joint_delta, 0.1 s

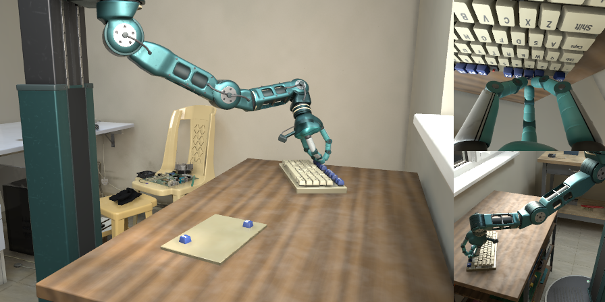R joints -26 56 44 -39 -104 -44, 673 184 51, 45 2 -89, 29 94 16, 6, tips 0 -12 152, 11 6 152, -8 4 151. Torso joints 550. Base. Camera 477 -1101 319, -9 98 -19, 100 9 0

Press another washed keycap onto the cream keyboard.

R500500500500500500509t500497500i503502501m495504502 B500500500
